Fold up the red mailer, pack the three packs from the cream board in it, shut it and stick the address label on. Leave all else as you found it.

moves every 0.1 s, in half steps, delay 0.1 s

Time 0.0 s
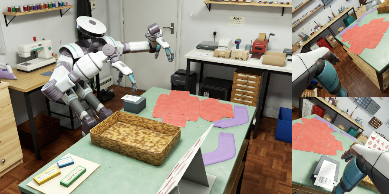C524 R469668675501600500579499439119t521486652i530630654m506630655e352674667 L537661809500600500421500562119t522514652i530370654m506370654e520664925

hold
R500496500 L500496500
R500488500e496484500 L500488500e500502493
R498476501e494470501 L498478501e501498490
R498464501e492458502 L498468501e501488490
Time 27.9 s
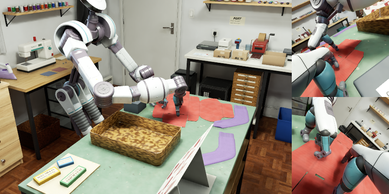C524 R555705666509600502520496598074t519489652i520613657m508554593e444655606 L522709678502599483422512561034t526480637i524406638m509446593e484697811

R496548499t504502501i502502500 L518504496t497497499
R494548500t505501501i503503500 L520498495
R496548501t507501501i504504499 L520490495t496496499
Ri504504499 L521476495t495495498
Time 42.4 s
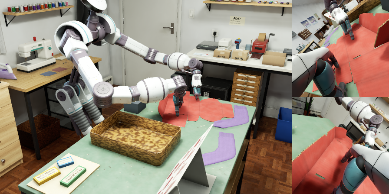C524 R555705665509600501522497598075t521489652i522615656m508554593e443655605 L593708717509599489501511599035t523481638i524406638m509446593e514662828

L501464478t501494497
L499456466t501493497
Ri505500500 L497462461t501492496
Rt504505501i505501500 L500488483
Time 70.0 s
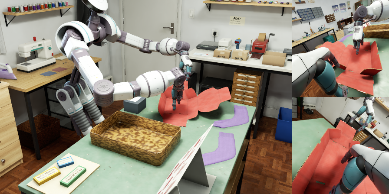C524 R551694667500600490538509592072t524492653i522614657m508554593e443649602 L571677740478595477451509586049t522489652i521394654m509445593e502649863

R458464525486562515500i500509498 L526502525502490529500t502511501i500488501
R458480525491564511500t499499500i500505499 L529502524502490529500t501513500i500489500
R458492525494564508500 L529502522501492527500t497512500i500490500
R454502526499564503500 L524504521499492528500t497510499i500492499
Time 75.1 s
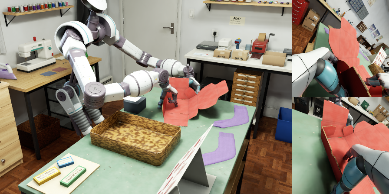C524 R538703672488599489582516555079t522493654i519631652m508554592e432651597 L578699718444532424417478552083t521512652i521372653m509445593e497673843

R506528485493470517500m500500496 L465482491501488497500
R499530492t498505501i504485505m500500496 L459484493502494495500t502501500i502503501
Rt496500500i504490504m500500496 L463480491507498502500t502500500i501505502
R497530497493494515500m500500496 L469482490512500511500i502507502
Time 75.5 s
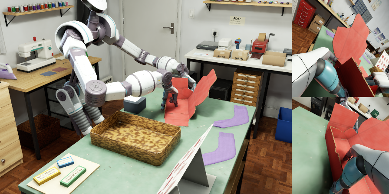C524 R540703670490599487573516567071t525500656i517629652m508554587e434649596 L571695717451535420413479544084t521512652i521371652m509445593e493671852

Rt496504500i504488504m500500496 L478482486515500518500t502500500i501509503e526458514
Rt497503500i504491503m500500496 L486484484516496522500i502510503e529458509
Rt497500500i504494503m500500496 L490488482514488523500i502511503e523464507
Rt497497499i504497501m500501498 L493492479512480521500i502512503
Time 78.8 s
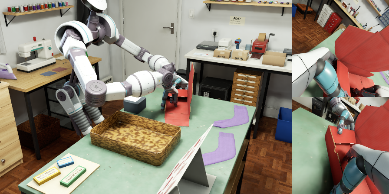C524 R540703670489599488572516568074t522496654i518627653m508554591e434649596 L565696708483539410406466503076t520510652i522382655m508446592e492667858

Lt491495500i500506501
Lt493495500
R495518498t499500500i504496502 Lt493492501i500509501m501500502
R491488499t499497499i504498501m500500501 Lt494495500i500504501
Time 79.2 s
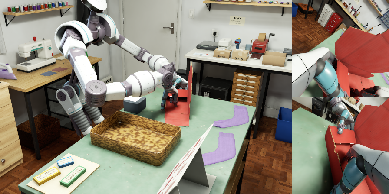C524 R540703670489599488572516568074t522496654i518627653m508554591e434649596 L565696708484539409406466502075t519510652i522384656m508446593e492667858

R491450499t499492499i504500501m500500502 Lt494497500i500502501
R497410499496494508500t500491498i502504499 Lt495497500i500501500
R512398498502486499500 Li500501500
R539422497511472490500 Lt496496500i500500499
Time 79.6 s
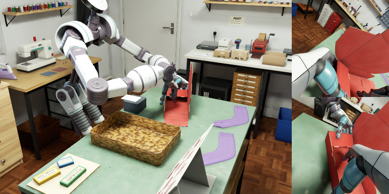C524 R538690670486598485569520569082t521488652i521627654m508554593e436644595 L565696708483539409406466503076t519511651i522383656m509447593e492667858

R559454501520464485500t500499500 Li499500500m499499502
R563482512522466484500e525508519 Lt497496500i499500500m499499501
R552502529521476487500 Lt497498500
R532522550516486490500 Lt498498500
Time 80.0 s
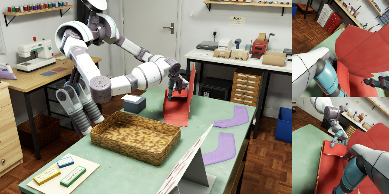C524 R550681672499600496553504585085t521486652i521630653m508554593e441642597 L565696708483539410406466503076t520509652i522380655m508446593e492667858

R514540559511496494500
R507546552
R507550533504502499500 Lt498499500
R509550520
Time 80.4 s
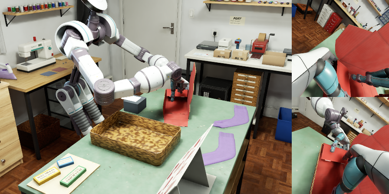C524 R553688683502600503550496587085t521486652i521630653m508554593e444649603 L565696708483539410406466503076t520509652i522380655m508446593e492667858

R510552516 L500508500499500498500t498499500m501499500
R512548521 L497512499500500494500t499499500
R510546530 L497514499501502491500t500499500
R510542535501500497500e510518516 L497510499
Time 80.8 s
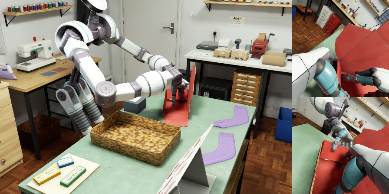C524 R556698687502600505550495586085t521486652i522629653m508554593e446654607 L565697708484540410405469503076t522509652i522380655m509445593e492667858

R509536531505500496500 L497504499499498498500m500501500
R505530526509500495500 L499504496499496498500
R500524525509500495500 L497504492499494498500t496499500m499501500
R498520526505498496500i502508498 L499504490499494498500
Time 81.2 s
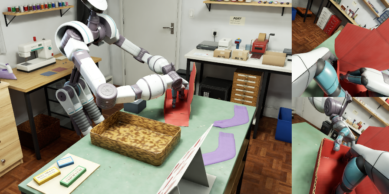C524 R557704692506599509550489586082t521485651i519622655m508554593e446658609 L565697709485541410405470502075t524509652i522381655m509445592e491668858

R501520527504498499500i504512497 L498504488499494498500t495499500
R500522532t503505502i505516496 L499504485499492498500
R500522532503496501500t504507503i506520495 L499504484m500500503
R498522526503496501500t505510504i507523493
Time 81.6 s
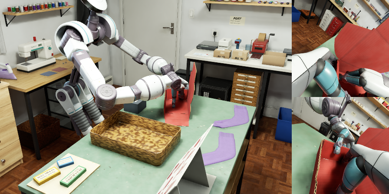C524 R558703695508599511551486585085t519480649i519615656m508554593e445660610 L565697708490541409405470497075t522509652i522381655m508446590e489672857

Rt506512504i508526492 Li501501500
Rt507514505i508526491 Lm500500504
Rt508517507i506522492 L499504485499498498500m500500505
Rt508518507i506522491
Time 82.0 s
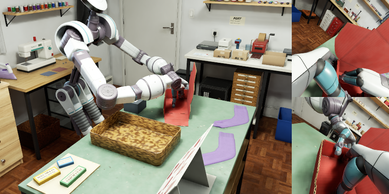C524 R557704696507599510551488585091t518478648i522625654m508554593e446660611 L565697708490541409405470497075t522509652i522382655m508446590e489672857

Rt509519507i506522491 Li499492499m500500506
Rt509520507 Li499490498
Rt510520507i506520492 Li499492498m501500507
R499520509t510521506 L499494485
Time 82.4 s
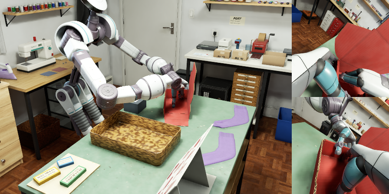C524 R557704695506599508551490586090t519481650i522629653m508554593e447659611 L565697708491541409405470496079t522509652i522373653m508446591e488673857

R497522499506498498500t510521506i505519491 L500482487i500499500m500500507
R497528497503498501500t510521506i504517492 L500472487497502499500
R496534501503496501500t509518505i503512495 L501468491t499500500
R498540505504498501500t509516504i502504500 L505476515501514502500t502504501e526444527
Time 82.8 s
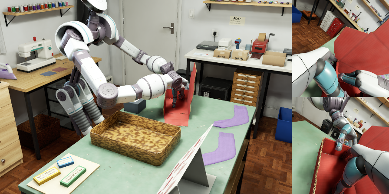C524 R557705693504600505551493586086t522489652i524636649m508554593e447658610 L566694709491540409405470496079t519508652i521371653m509446595e488672857

R496544508504498501500t509512503i502499502 L511486545505526502500t502505500m500500502e540400554
R498544507504498499500t505509502i501496502 L523486568509534497500t502504500i501500500m500500499
Rt507507502i500493502 L524488576514538491500m500500496
R496540501t505508502i499493502 L527478571519540481500t501501500m500500496
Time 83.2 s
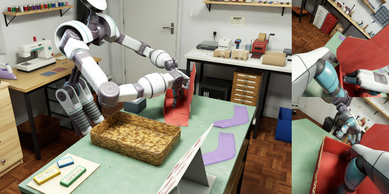C524 R557706694502600500550499587087t522486651i525633651m508554593e450657612 L567691719475544414405471512085t521513652i522371653m509446596e494656865

Rt509510503i499493502 L523472562524542473500
Rt505511503i499492502 L521468548524544471500
Rt506512503i499490503 L522468539519546470500
Rt503512503i499489503 L523468524514546472500
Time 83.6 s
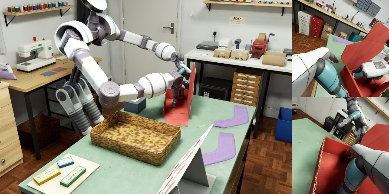C524 R557706694502600501549498587087t521485650i523630652m508554593e450657612 L570685732463562431408485536085t521514652i522371653m509446593e498642871

Rt505513504i499487504 L522468509509546476500
R496538495512502498500t502514504i499486503 L519468500507544478500
Rt506514504i500485503 L515468499506540479500
Rt505515504i500486503 L492474501503524484500
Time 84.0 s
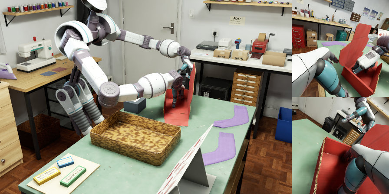C524 R557706695503600501550497587086t520484650i522626654m508554593e450657612 L573679736456574449422497563085t521514652i522371653m509446593e502641867

Rt506516505 L466486505501502491500
Rt507515504 L445494500502484493500
Rt505516504 L437494490500472494500
L437496477499468492500
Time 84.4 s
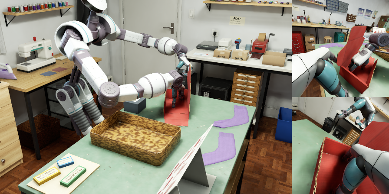C524 R557705694502600502550497587084t521484651i521623654m508554593e450657612 L565676736463578450422502562086t521514652i521370652m509446593e500638871

Ri501489502 L442496467499466492500
Rt505517504 L447498457500466494500
Rt506518505 L451498449500468494500i502503501
L461498442499468492500i502504502
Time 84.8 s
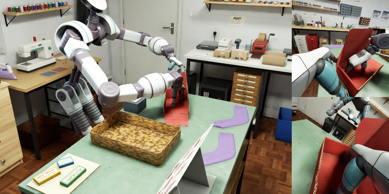C524 R557705694502600502550497587084t521484651i521622654m508554593e450657612 L553675730480580443409506541086t521514652i520368652m509446593e495637877

Rt506519505 L469498435499466492500i503504502e514568449
Rt506517504i502490502 L482496430501464491500
L492494427503464490500
Rt506515504 L499496441502474493500
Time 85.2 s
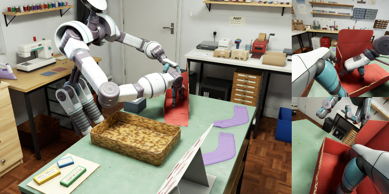C524 R557705694502600502550497587083t521484651i522622654m508554593e450657612 L548674717499581441402512517085t521514652i521371653m509446593e497649868

Rt505514503 L503500467i503502500
Rt505513503 L502504512501508502500
Rt505511502 L498504556501526504500i502500500
L489498580503526501500i501500500e463416602
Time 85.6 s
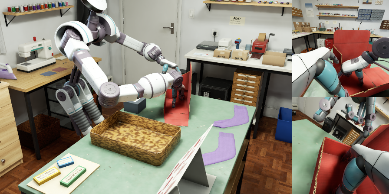C524 R557705694502600502550497587084t522484651i522622655m508554593e450657612 L547673714503581442402513514084t521514652i523374653m509446593e499656860

Rt504510502 L477492582508514497500i500502501
L477494557509504497500i500504501
Ri500490502 L489498523506500498500i499499500
Rt505508502 L503504503i498496499
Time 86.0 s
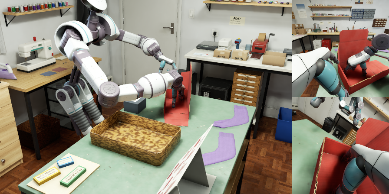C524 R557705694502600502550497587082t521486651i522622654m508554593e450657612 L542672729500584445404514523083t521514652i523376654m509446593e492643877

hold
hold
Rt505508501
Rt505508501
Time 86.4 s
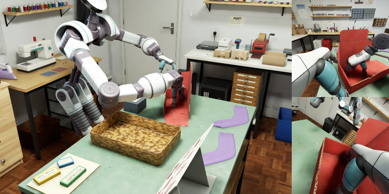C524 R557705694502600502550497587083t521484651i522621655m508554593e450657612 L542672729500584445404514523085t521514652i521371653m509446593e492642877

Rt505508501 L503502497
Rt505507501
L506502498
hold
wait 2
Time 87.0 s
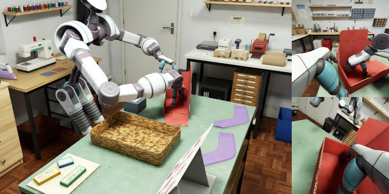C524 R557705694502600502549497587083t522484650i522621655m508554593e450657612 L542671729500584446404514523085t521514652i521371653m509446593e492642877

Ri501491502
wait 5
R490494482506502498500 Lt500498501i500508502
R479446465503504501500 Lt500494502i500511502
R476404447504510501500t502501501e468454450 Lt500491501
R472388436505512502500t497496501i499510498 L498498494504504499500t500495501
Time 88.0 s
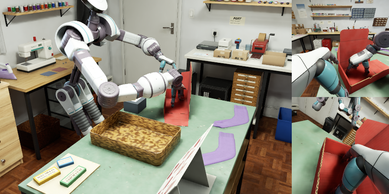C524 R555701691501600501550499586073t525491651i523614656m508554593e448655609 L543672729499584446404514523079t522512653i521378655m509446593e492642877

R467398423509516508500t496496500i499515496 L500502470515520495500t500496500
R470414413512520511500t497498500i499514497 L510504442529538492500t500499500i500501500
R476436398515524514500 L520504423535548490500t500491501i500509501m500500497
R478456387516526516500 L521504421537552490500t500499500i500499500m500499500
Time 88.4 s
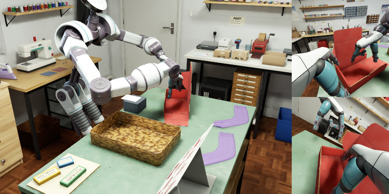C524 R549679676498600506560496580083t522487652i522627653m508554593e440645598 L543671724496589455408514537070t522505654i521382655m509446593e498642871

R477478379517526519500e440476461 L520510421536550488500t500497500i500502500m500499500
R475492373520528521500e444480466 L520518423535548486500t500502499i500495499m500500501
R479504370520528523500e447488474 L530546422533546485500
R483514370521528524500e457494481 L539570423528542484500
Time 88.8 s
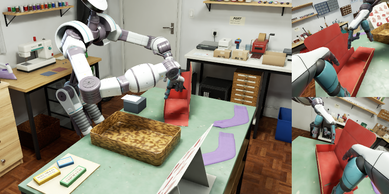C524 R544672652488597520575496567085t522486652i522629653m508554593e427640590 L548674709492598482429507570065t522501654i521385655m509445592e515639850

R500526382523528524500e480500492 L536588439521530487500
R519542401526526525500 L527592461511518490500
R545558429528524526500 L513590483504508494500
R570574457530524526500 L504586499
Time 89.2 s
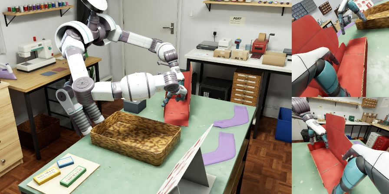C524 R543677628477589540587500550085t522486652i522629653m508554593e423640588 L555690696499600500447500585068t522502653i521382654m509446593e522642832

R573582490529520522500 L501576504e486528503
R560578513522516516500 L501564504
R526560538515514507500 L501552502
R488546551509512501500 L494546502
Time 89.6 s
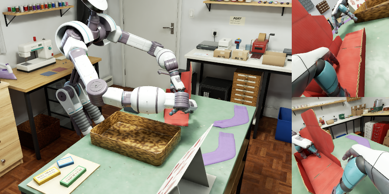C524 R557691625471574561593505538085t522486652i522629653m508554593e438648598 L556705696500600500448500586068t522503653i521382654m509446593e520648831

R452530550503516497500e412530471 L493544504
R435518546500524494500e376520454 Lt500498501
R438510542502534493500e363510452 L497544503
R451508542502540493500e372502459 Lt502498501i502501501
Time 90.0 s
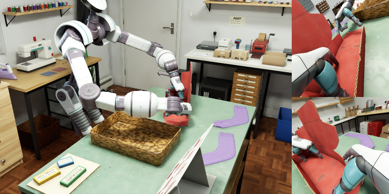C524 R549697634480572567597503526085t522487652i522630652m508554593e424654595 L556706696500600500448500586069t520503653i520381654m509446593e520649830

R469508540501546491500e393490467 Li503500501
R485506537501546491500i500498501 Lt503497501
R496500525502530493500 Lt504498501
Lt502497501i502503501
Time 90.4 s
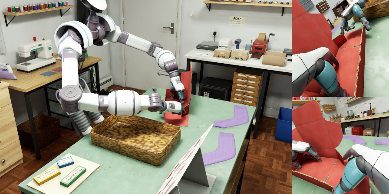C524 R542698642505572569600498495086t522486652i521631652m508554593e402652587 L556706696500600500448500585069t519503653i520381655m509446593e520649830

Ri501498501 Lt502493501i502507501m500500498
R506502500 Lt502488501i502512501m500501496
Lt502483502i502516502
Lt502484502i502515502m500500496
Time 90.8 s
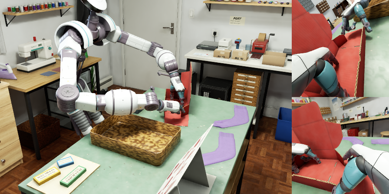C524 R542698643510571569599496489085t522486652i521629653m508554593e399651587 L556706696500600500448500585069t519503653i520382654m509446591e520649830

R506502500 Lt502487502i502512502m500500496
R510504499 Lt502489501i502510501m500500496
Li503510502m500500496
Lm500500496
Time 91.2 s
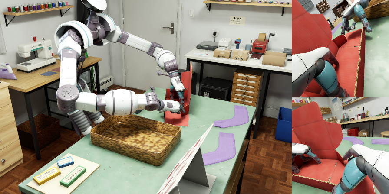C524 R543698643510571569599496490085t522486652i522629653m508554593e400652587 L556706696500600500448500585069t519503653i519382654m509446585e520649830

R504502501 Lt502490501i502508501m500500496
Lt502492501i502507501m500499497
R508502499501500502500t500502501 Lt502494501i502506501
R512502498501500504500t500506501 Lt502495501i502504501m500499501
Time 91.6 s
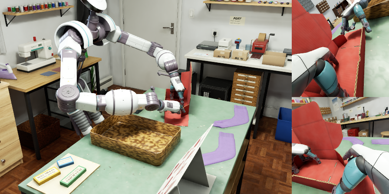C524 R543698643510571569599496490085t522486652i522629653m508554593e400652587 L556706696500600500448500585069t519503653i519382654m509446580e520649830

R516502499t500509501 Lm500500503
R519502500499500504500t500505501i500496501 Lt502496501i502503501m500500504
R520502502499500504500t500516504i500481505m500500497 Li502502501m500500505
R520502502498500505500t500529505i501467505m500499496 Lt502497501m500500504
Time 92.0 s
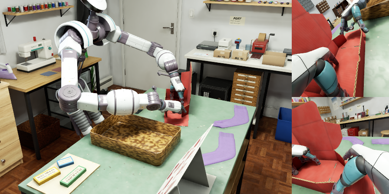C524 R545698643509571570599498489078t521492653i522628653m508554593e402652587 L556706696500600500448500585070t519504653i519382654m509445583e520649830

R520502502t501535503i502463503m500500496 Lm500500504
R518502502497500503500t501527500m500500496
R516500505495500504500t502517498i501493499m500500496 Lm500500502
R516500509494500502500t501502499i500506500m500500496 Lt502496501
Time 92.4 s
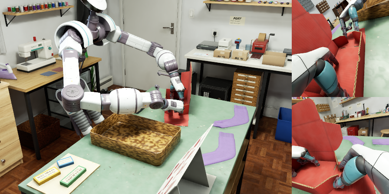C524 R547697644507572569599501489023t521526657i524584659m508554588e406652588 L556706696500600500448500585069t519503653i519382654m509445588e520649830

R515500512494500502500t500493499i499513500m500500496 Li502503501
R513502513494500502500t500487499i499518500 Lm500500499
R515500514492500503500t500487499i499518499m500501499 Lt502495501i502504501
R514500516492500503500t501500498i500505497 Lt502494501i502505501m500500497
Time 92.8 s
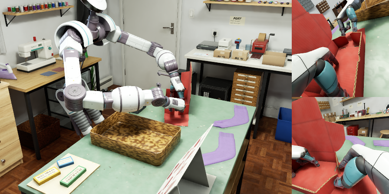C524 R549697646506575565599501489028t521524656i523589659m508554583e409651588 L556706696500600500448500585069t519503653i519382654m509445589e520649830

R511500520492500503500t502506498i500499496 Lt502493501m500500497
R509500520492500501500i500496496 Lm500500496
R510498522492498501500t502512497i501488496 Lt502494501
R510498524492498503500t501511497 Li502504501
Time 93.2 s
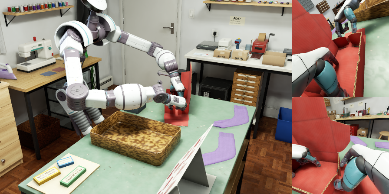C524 R551696650505579561599502489030t521523654i523593655m508555583e412650589 L556706696500600500448500585069t519503653i519382654m509445585e520649830

R512500528492500503500t501508498i501492498m500500498e520492502 Lt502495501m500500501
R510500530492500503500t500496501i499505501m500500497 Lt502496501i502503501
R509498533491500503500t500489502i499511502m500501497 Lm500500502
R508500535491500503500t500487502i499513502m500501498 Li502502501m500500502
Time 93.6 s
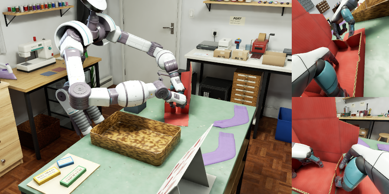C524 R552695655504583556599502490017t522532651i523584653m508555581e415649589 L556706696500600500448500585069t519503653i519382654m509445584e520649830

R509500539492500503500t500488501i499511501 Li502503501m500500502
R509502539494500502500t500491501i499508500m500499501 Lt502494501i502505501
R510504535495498504500t501493500i500506500m500499503 Lt502492501i502506501m500500499
Ri500505500m500499504 Li502507501m500500496
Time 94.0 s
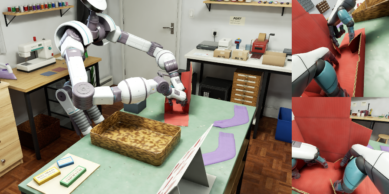C524 R553694663503586551599503489039t520518653i522598655m508556579e420650591 L556706696500600500448500585069t519503653i519382655m509445587e520649830

R506504504t501496500m500499505 Lt502493501i502506501
R504504499500500500500i500503500m500499504 Lt502494501i502505501
Rm500500504 Lt502495501i502504501
Rt500498500m500500503 Lt502496501i502503501m500500502
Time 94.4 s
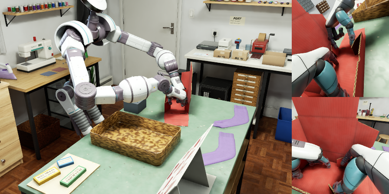C524 R553694665502586550599504490044t521514653i522602655m508554585e421650592 L556706696500600500448500585070t519504653i519382654m509445583e520649830

Rm500500503 Li502502501m500500503
R506506498i500502500 Lt502497501m500500504
R506508498m500500502 Lm500500503
Rt500498500 Lt502496501m500500503
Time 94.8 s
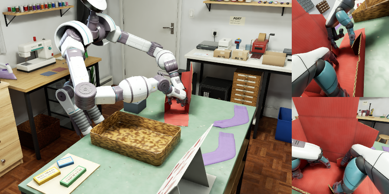C524 R553694665502586550599504490045t521513653i522603655m508554589e421650592 L556706696500600500448500585069t519503653i519382654m509445586e520649830

Lt502494501i502505501m500500501
R506506498m500500501 Lt502493501i502506501m500500498
Lm500500496
R504506494 Lm500500496
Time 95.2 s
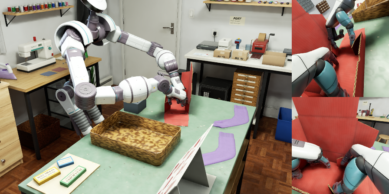C524 R553695665502586550599504490046t521512653i522603655m508554591e421650592 L556706696500600500448500585069t519503653i519382654m509445587e520649830

R499500460499494498500i500502500 Lt502494501i502504501
R494494415497486492500t500497500i500503500m500500501 Lt502495501
R493490394492472488500t500496500i500504500m500500502 Lt502496501i502503501m500500501
R495492405485460488500 Lt502497501m500500503
